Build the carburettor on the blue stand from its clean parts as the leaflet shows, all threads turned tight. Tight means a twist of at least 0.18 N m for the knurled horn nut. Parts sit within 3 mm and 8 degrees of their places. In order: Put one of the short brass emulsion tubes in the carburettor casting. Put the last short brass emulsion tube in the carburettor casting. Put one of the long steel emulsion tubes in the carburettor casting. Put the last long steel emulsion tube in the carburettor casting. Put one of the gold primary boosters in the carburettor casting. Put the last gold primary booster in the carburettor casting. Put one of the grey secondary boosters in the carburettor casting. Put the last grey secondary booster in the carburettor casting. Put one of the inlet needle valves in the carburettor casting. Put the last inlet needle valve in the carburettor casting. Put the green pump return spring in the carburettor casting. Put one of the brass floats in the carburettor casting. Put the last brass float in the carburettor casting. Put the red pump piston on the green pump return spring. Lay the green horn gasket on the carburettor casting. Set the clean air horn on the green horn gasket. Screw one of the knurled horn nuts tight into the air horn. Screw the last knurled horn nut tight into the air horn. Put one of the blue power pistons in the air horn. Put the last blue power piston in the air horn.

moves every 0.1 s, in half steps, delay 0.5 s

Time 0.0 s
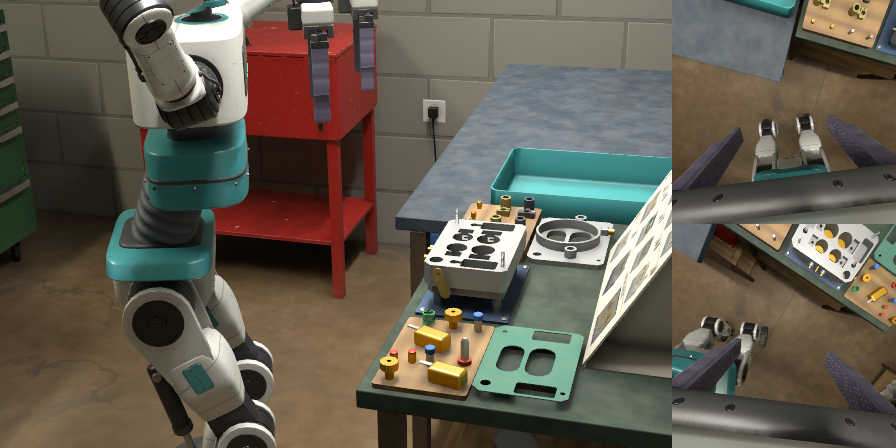C523 R485626667500600500507500400128e422576631 L505636750500600500507500400128e486587820

hold
B500500497
B500500491
B500500481
B500500471
R499500499 B500500463
B500500455
R499500499 L500500497 B500500447
B500500440
B500500435
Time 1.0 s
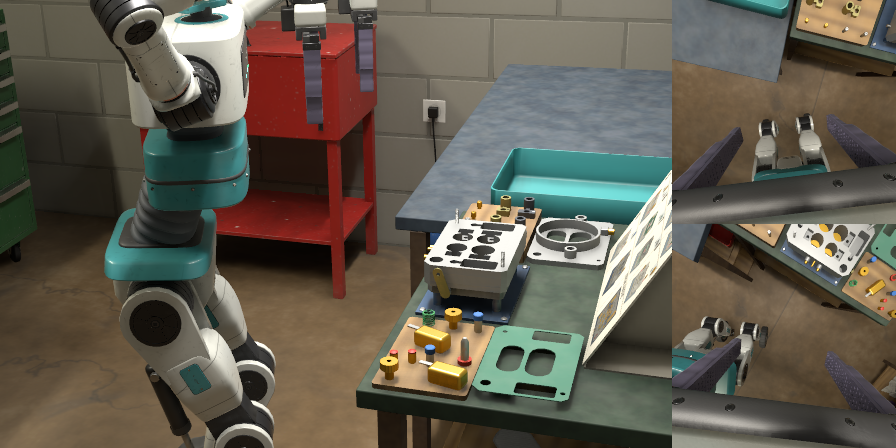C523 R482626664500600500503500400128e418576630 L505636746500600500503500400128e488587818

B500500430
B500500426
B500500423
R498500499 B500500422
B500500421
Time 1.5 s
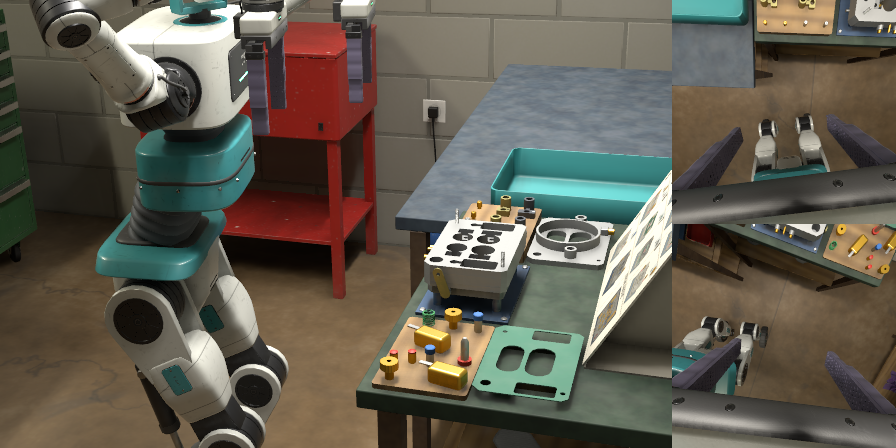C523 R463626652500600500483500401128e396576631 L502636727500600500483500401128e500587802

B500500422
B500500424
B500500427
B500500431
B500500436
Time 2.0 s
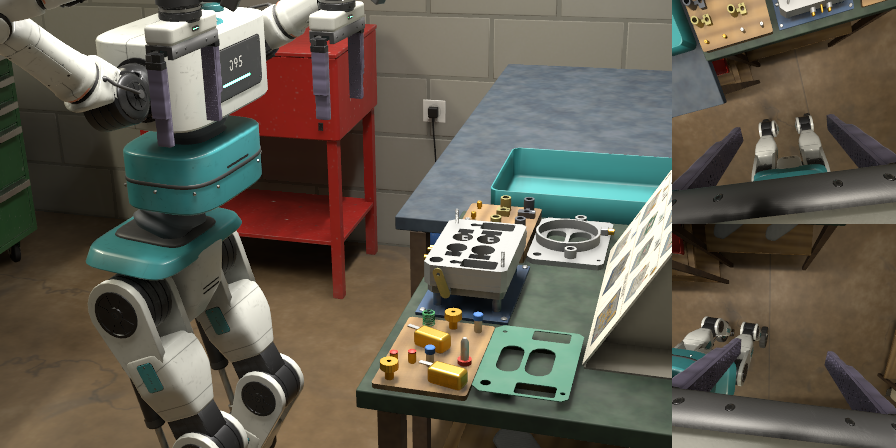C523 R432626641500600500455500411128e363576640 L492636702500600500455500411128e511587775

B500500441
R502500500 B500500448
B500500456
B500500465
B500500473
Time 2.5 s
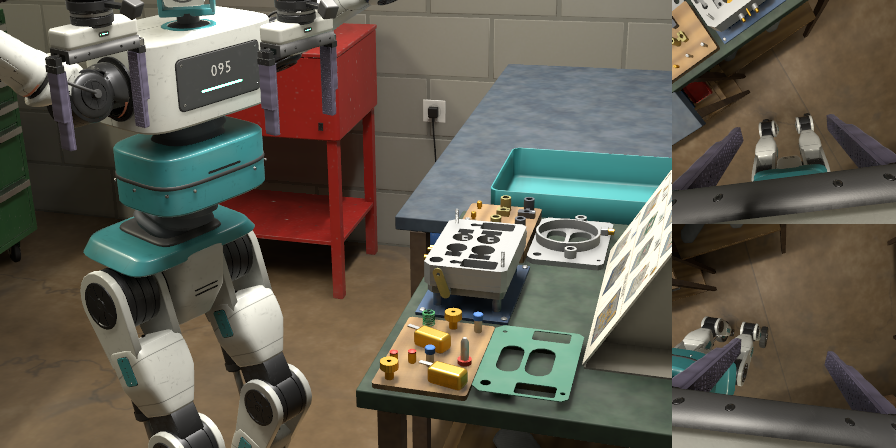C523 R401626640500600500432500427128e333576659 L475636681500600500432500427128e514587745

L502500502 B500500482
R502500500 B500500492
B504500499
B514500500
B527500500
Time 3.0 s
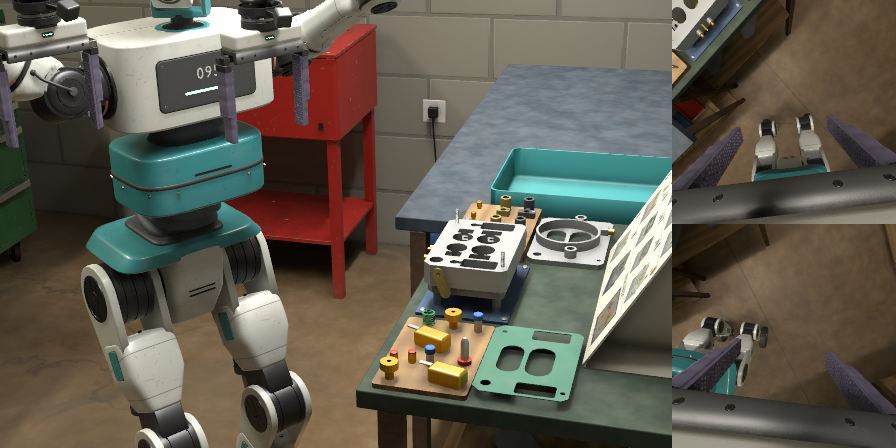C523 R382626643500600500420500440128e318576675 L462636671500600500420500440128e512587726

R503502495 B540500500
B549500499
B556500499
B560500499
B561500499
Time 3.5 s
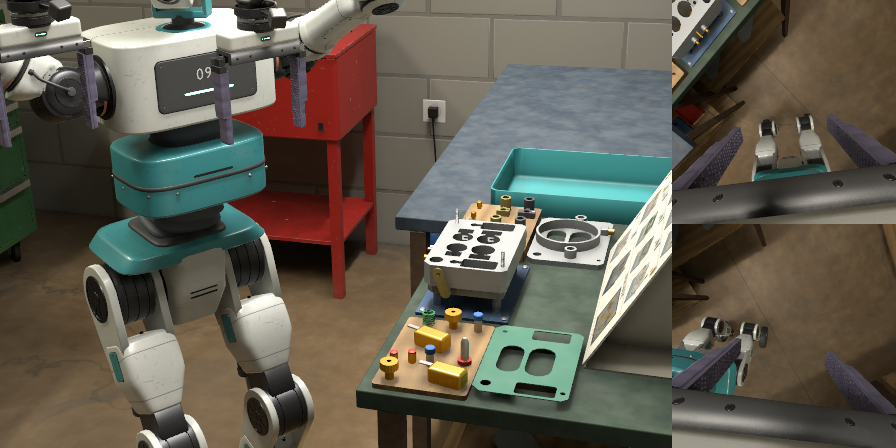C523 R382625641500600500419500442128e317576677 L462636667500600499419500442128e513587720

B560500499
B556500500
B548500500
B539500499
B528500499
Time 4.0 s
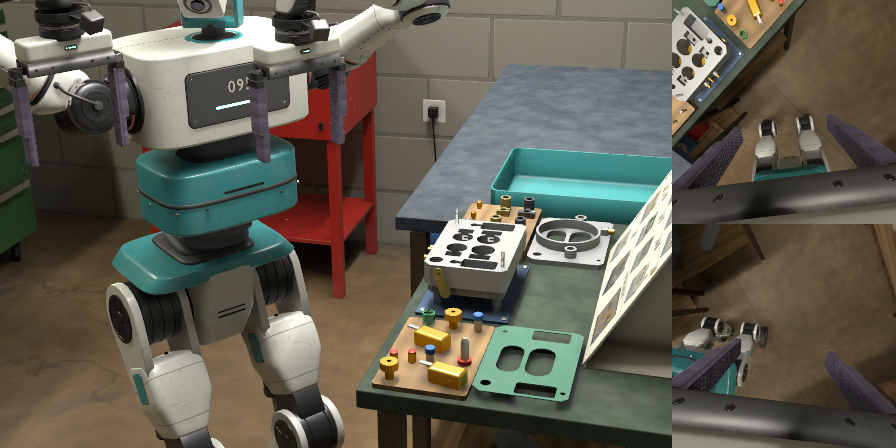C523 R399626617500600500418500442128e333576654 L480636642500600500418500442128e529587698

B516500500
B505500502
B500500510
B499500523
B500500537
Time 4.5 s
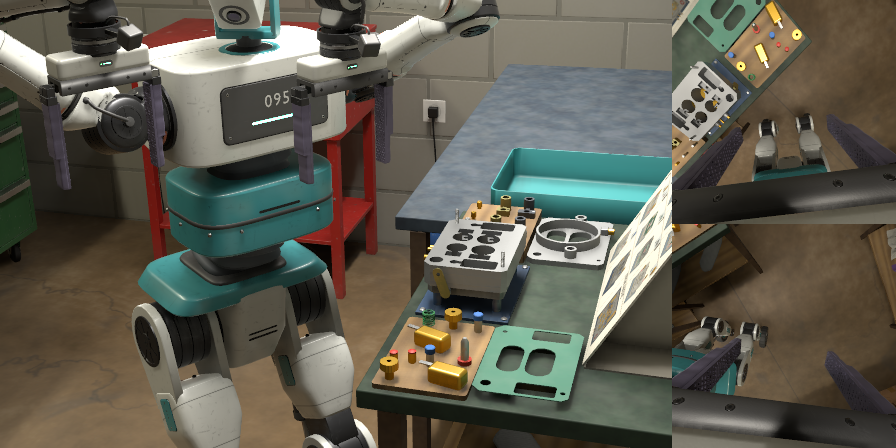C523 R415626594500600500418500442128e350576631 L496636620500600500418500442128e545587674

R504500498 L504502500 B501500549
L502500502 B501500558
R502500502 B501500565
B501500570
R502500500 L502500500 B501500573
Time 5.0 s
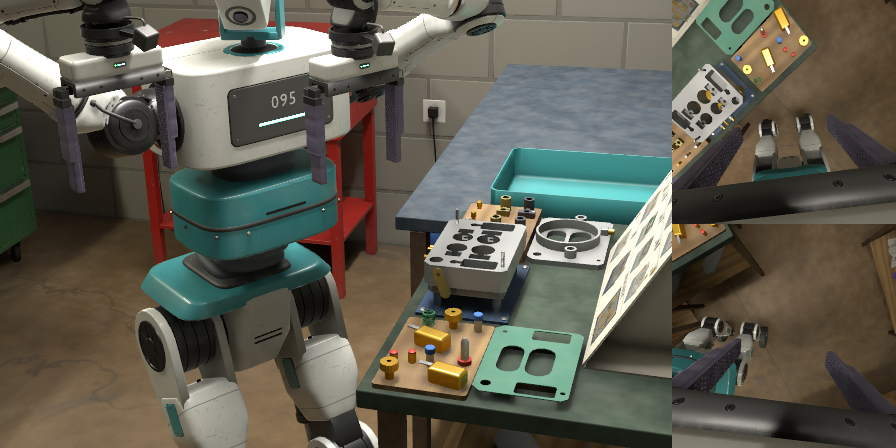C523 R421626591500600500421500438128e354576624 L500636621500600500421500438128e548587674

B501500572
B501500569
B500500563
R498500499 B500500555
B500500545
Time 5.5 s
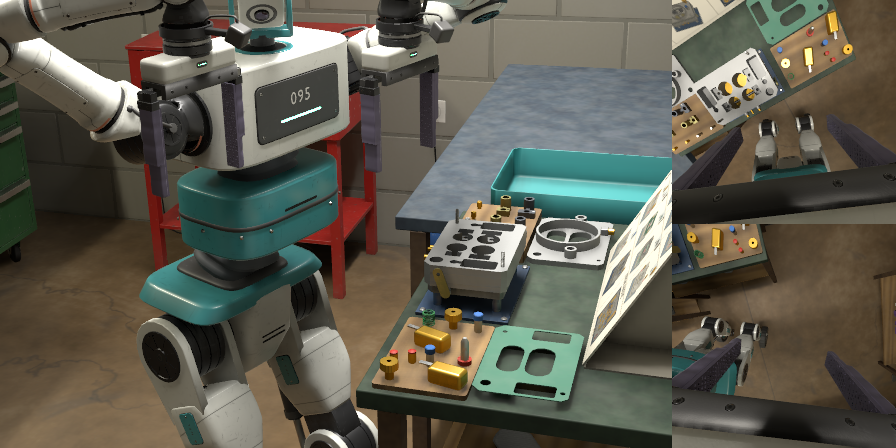C523 R448626587500600500438500421128e374575604 L518636635500600500439500421128e552587697

B500500533
L498500499 B500500520
R498500499 B501500508
R496500498 L499500497
hold
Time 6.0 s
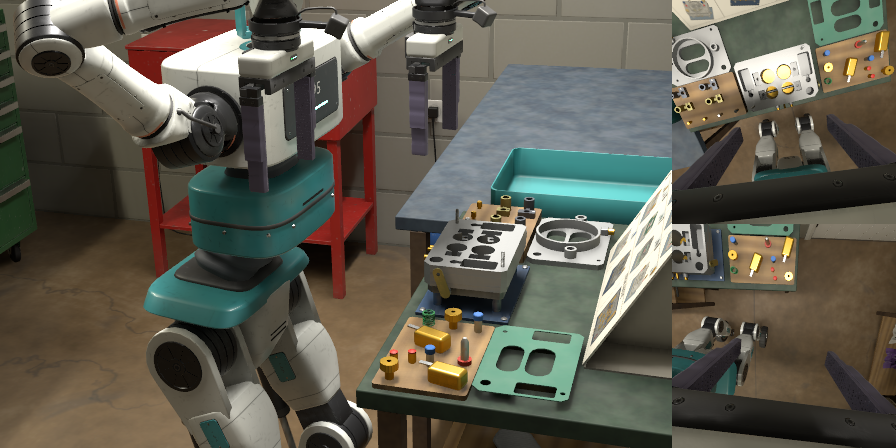C523 R475625591500600500459500409128e401575589 L531636654500600500459500409128e549587723

hold
hold
hold
hold
E503500
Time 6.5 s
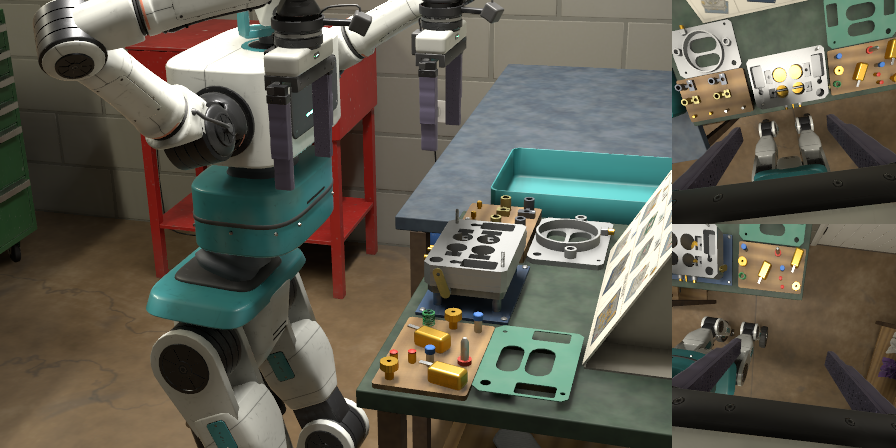C523 R481626592500600500464500407128e408576585 L534636658500600500464500407128e547587730

E521500
E551500
E584500
E606500
E611501
E596501
E565500
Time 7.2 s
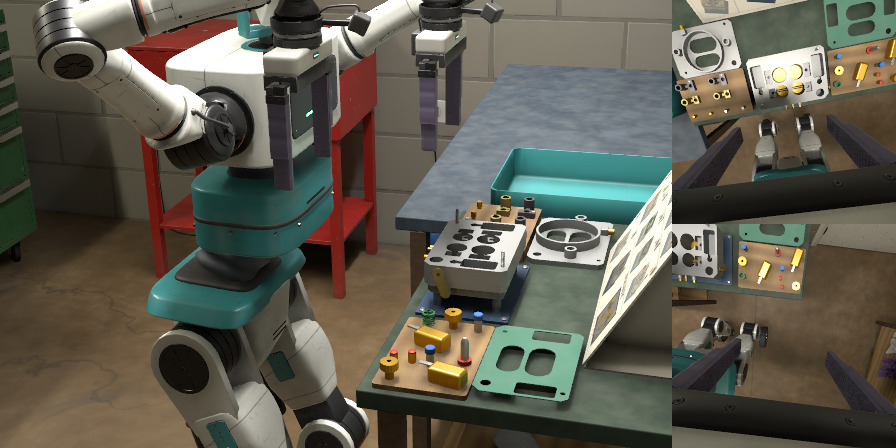C523 R481626592500600500464500407128e408576585 L534636658500600500464500407128e547587730

hold
hold
hold
hold
hold
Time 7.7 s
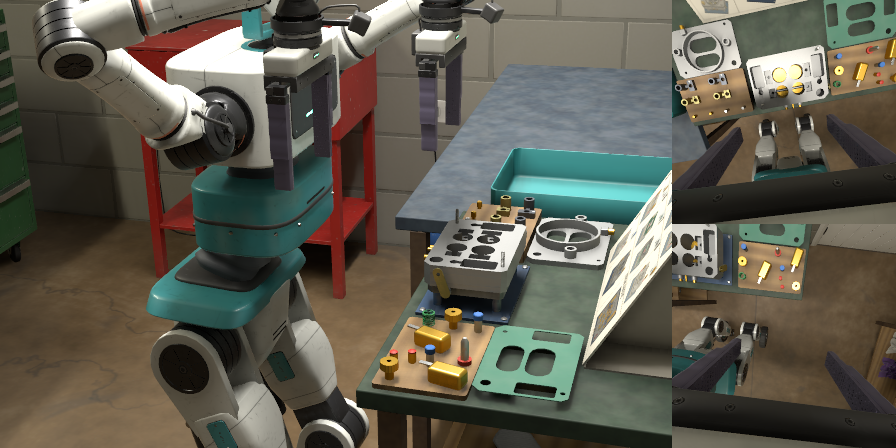C523 R481626592500600500464500407128e408576585 L534636658500600500464500407128e547587730

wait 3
R498502496502502499500
R497502490503504496500
R494504485504508495500
R492506480504510495500e481518494
R492510475505512493500e477524494
R491514473509514491500e477534489
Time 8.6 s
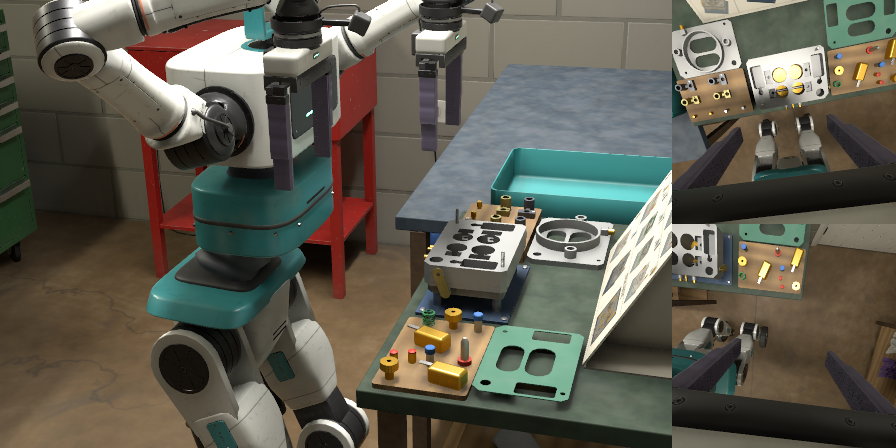C523 R481626592500600500464500407128e408576585 L534636658500600500464500407128e547587730

R492518471512514492500
R493522470512514492500
R494528471512516492500
R497534472513514491500
R503538476514512493500e492562475
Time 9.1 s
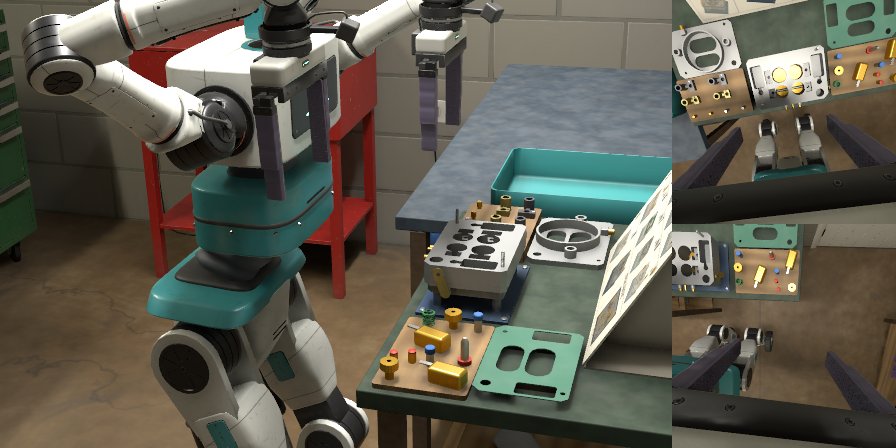C523 R479627587505600504457506410128e404581583 L534636658500600500464500407128e547587730

R510542479515512494500e501566470
R517548485516508496500e508564471
R522550491514504497500e517564471
R530548498513502498500e527562470
R536546504512500501500e536554470
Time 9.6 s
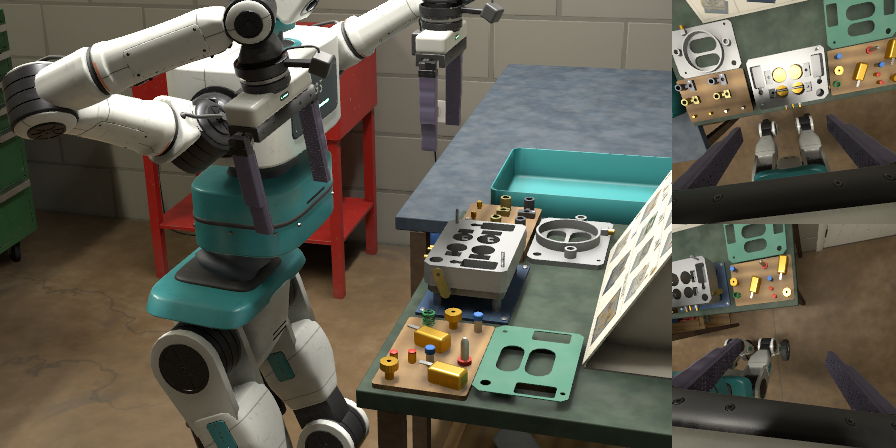C523 R477634579516598515446521418128e397595578 L534636658500600500464500407128e547587730

R541546510508498503500e543552469
R547542512504496503500e551540472
R548536516502492504500e556526474
R548532518498492505500
R547528517495492507500e562514482
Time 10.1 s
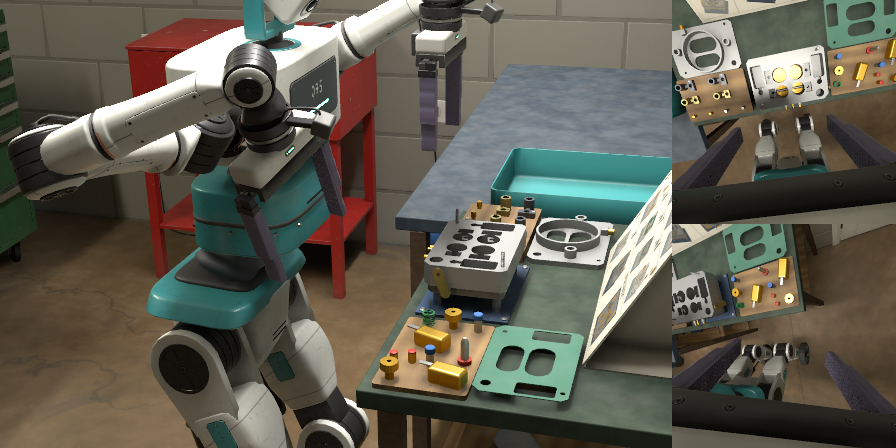C523 R483647576521593529442536426128e400613570 L534636658500600500464500407128e547587730

R544522516490492507500e562500484 Le501496502
R542516512488492506500e557488489 Le499498503
R540510509483492506500e556480491 Le496500502
R533508503483492506500e552476496
R529506499483494506500e542472499
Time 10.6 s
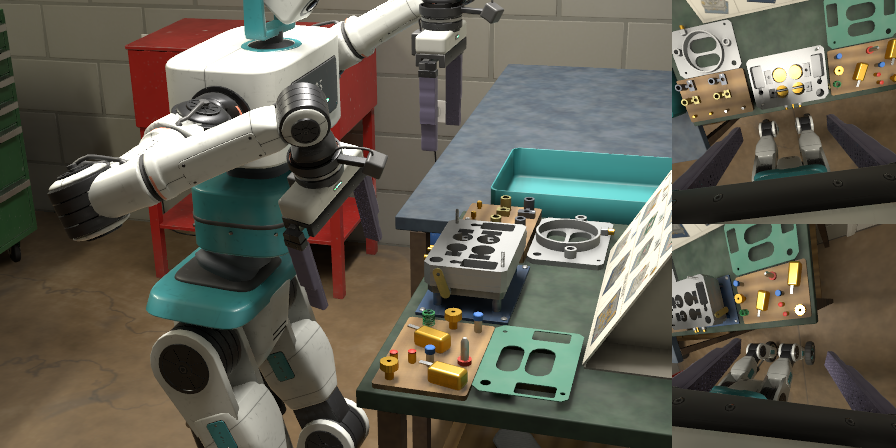C523 R495658579516593533445536425128e415623562 L534636658500600500464500407128e547587730

R525502496482496505500e538472501
R521498494482498505500e532474501
R515498490482498505500e529474503
R512496489484498504500e522474504
R511494490487500502500e513476504
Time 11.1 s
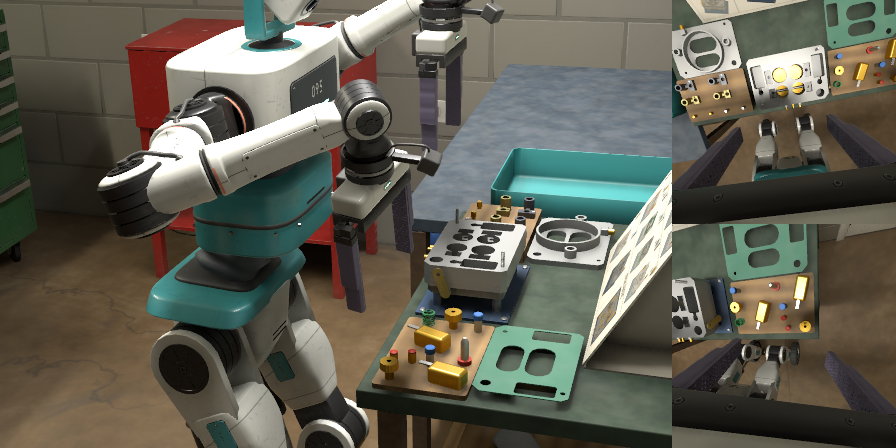C523 R507662582506597522449522417128e431620559 L534636658500600500464500407128e546586730

R507494492489500501500e511482503
R505496493e508490503
R503498496496500500500e505494502
hold
hold
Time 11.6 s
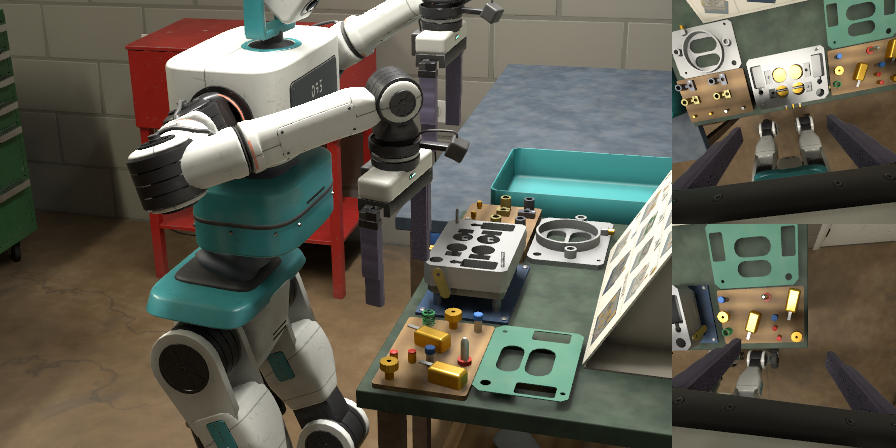C523 R512662580501600506450506413128e440613560 L534636658500600500464500407128e546586730

hold
L504508512500500500460
L508520525500500500460
L516536544500498500460
L522550561500498500460
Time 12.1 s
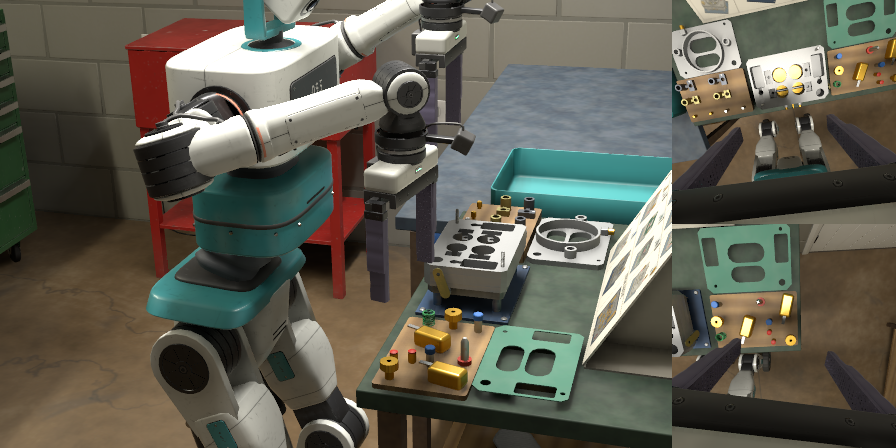C523 R513661578500600500450500413128e442610560 L534636658500600500464500407128e546586730

L527558570500498500460
L526560572501498502460
L525560575501500502460
L524560573500500500460
L526562572502498499464
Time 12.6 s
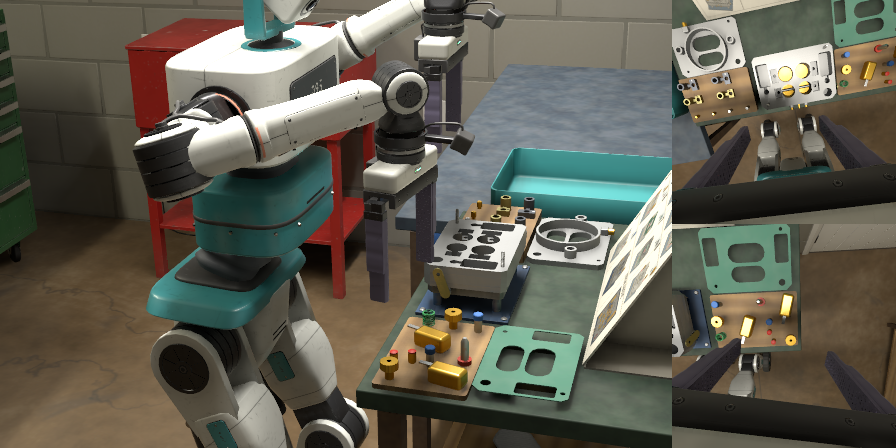C523 R513661578500600500450500413128e442610560 L535641664500600500465500406094e549589736

L525562570
L525564570
L525564570
L526566568500498500500e481536573
L524566564
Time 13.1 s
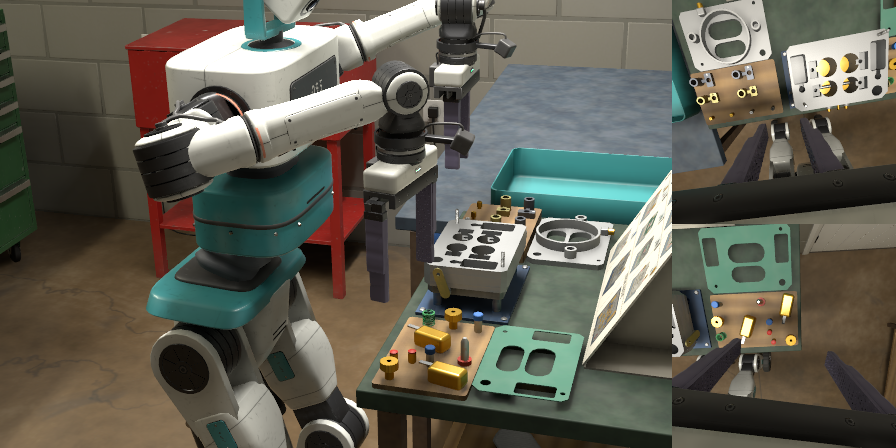C523 R513661578500600500450500413128e442610560 L543657684500600499466499406042e555600758

L520564557
L515558546
L509544527
L505530509
L501514502
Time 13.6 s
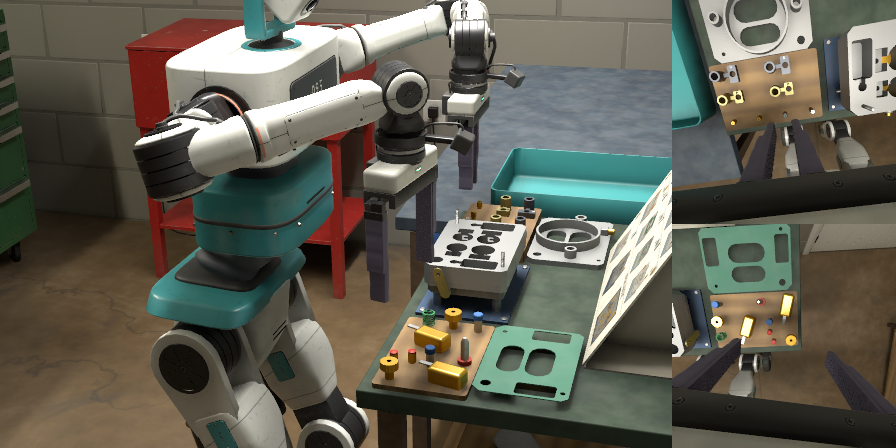C523 R513661578500600500450500413128e442610560 L550676703500600500467500406024e552611778

hold
L500500500500498500500
hold
hold
L499506498
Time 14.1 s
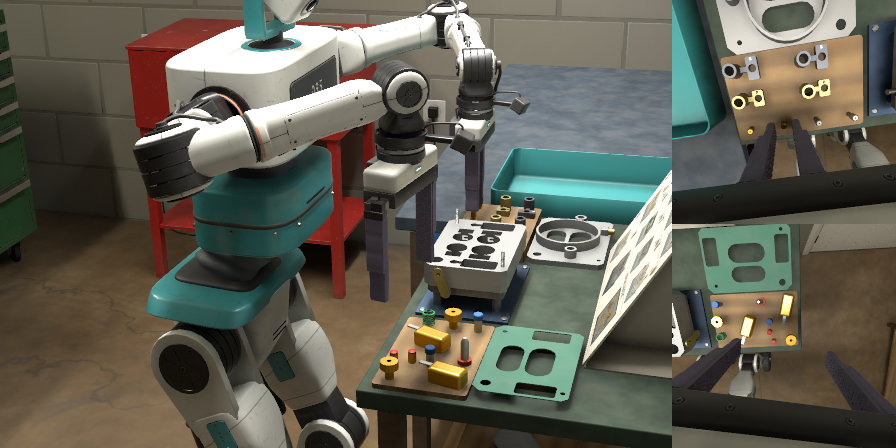C523 R513661578500600500450500413128e442610560 L554690713500600500467500406024e549619788

L497514499
L498516501
L500514500
hold
hold
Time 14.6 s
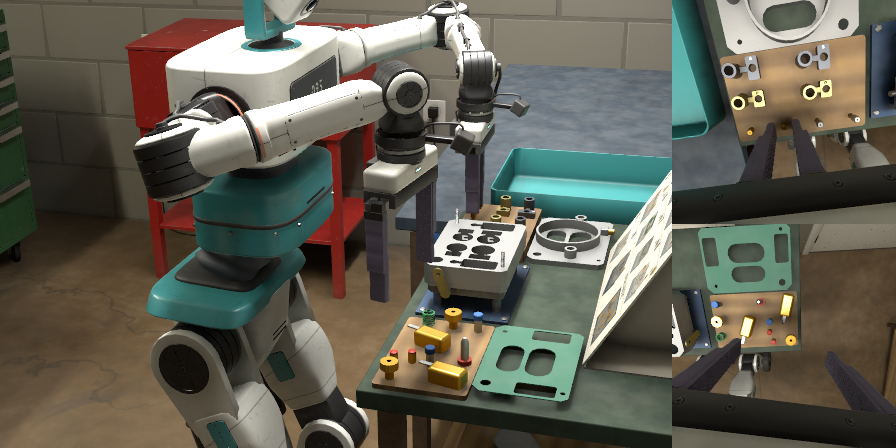C523 R513661578500600500450500413128e442610560 L554690713500600500468500405024e549619788

L500500500500500500476
hold
hold
hold
hold
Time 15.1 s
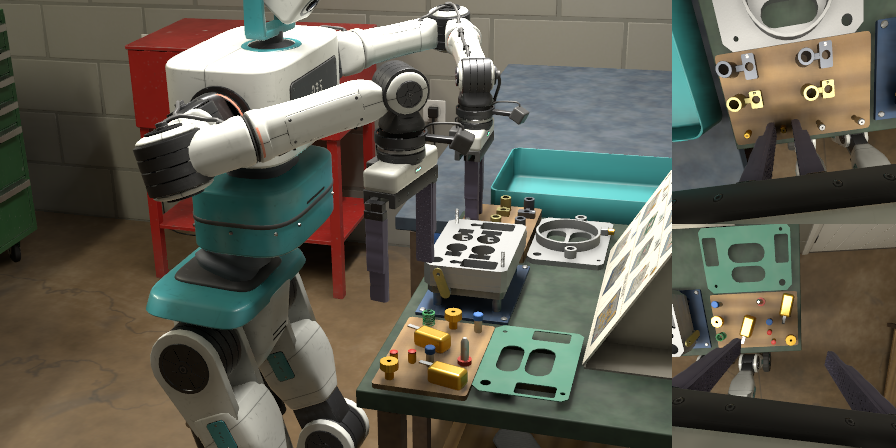C523 R513661578500600500450500413128e442610560 L554693713500600500468500405024e549621788

hold
L500498500
L500488500
L500476500
L500460496
L499448485e505474488
L493440461e517464462
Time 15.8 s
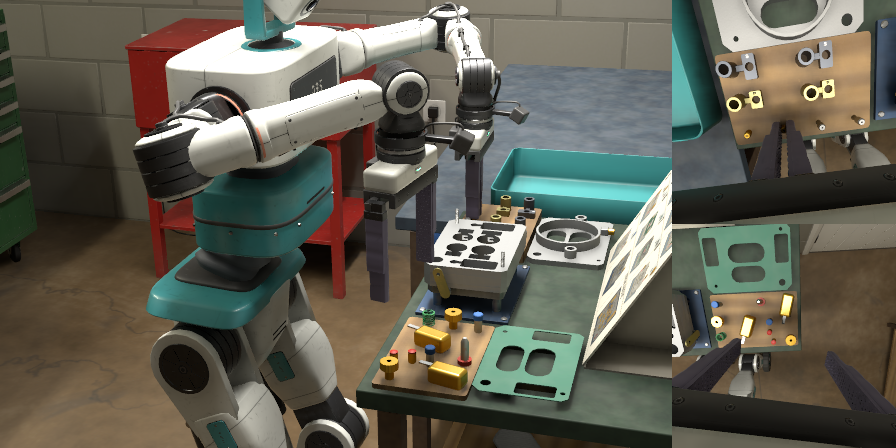C523 R513661578500600500450500413128e442610560 L554694713500600500468500405009e549621788

L490438436e526460437
L487440421
L486446415
L485454409
L484460407
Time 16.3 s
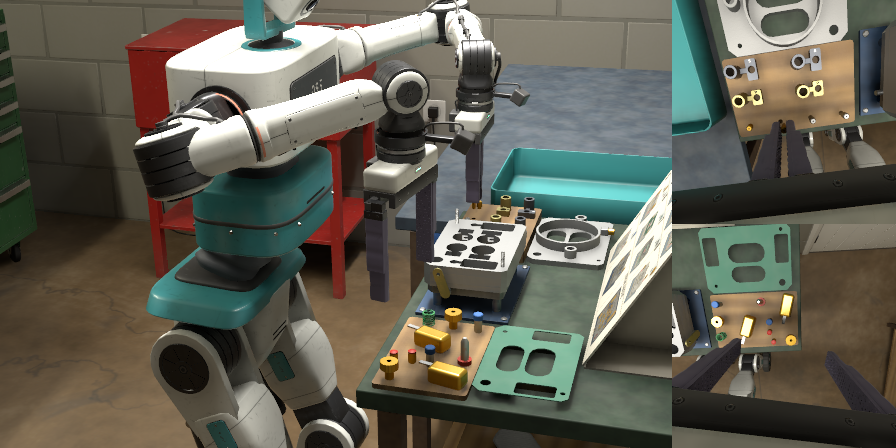C523 R513661578500600500450500413128e442610560 L553683711500600500468500405009e549617787

L485468404
L484480403e501478405
L485498409e496486412
L487516421
L492538446
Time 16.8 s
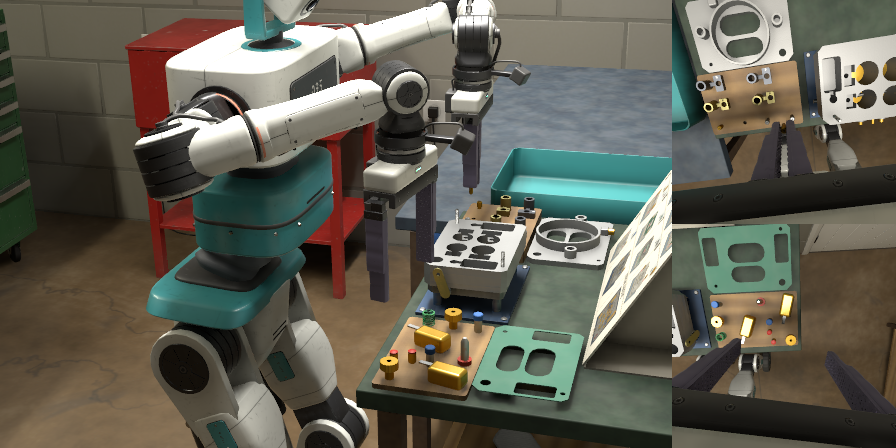C523 R513661578500600500450500413128e442610560 L549668688500600500468500405009e556607765

L497552468
L497546486
L498532496
L500516500
hold
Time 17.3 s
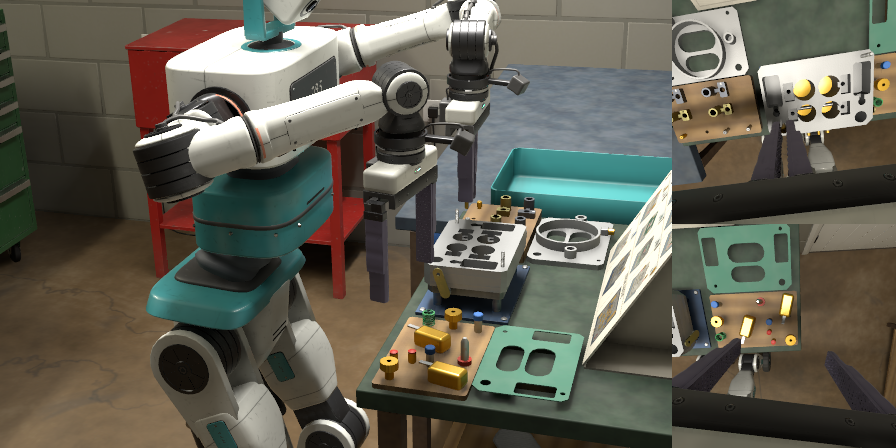C523 R513661578500600500450500413128e442610560 L544667664500600501468501405009e556603739

hold
hold
hold
hold
L500502500
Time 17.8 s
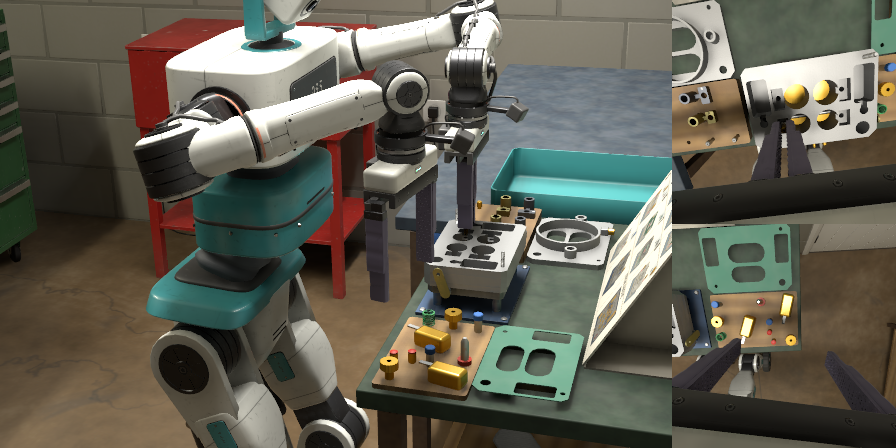C523 R513661578500600500450500413128e442610560 L544676661500600500468500405009e556608735

L500506500
L498510501
L498510501
L500508500
hold
L500502500
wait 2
L500500500500500500510
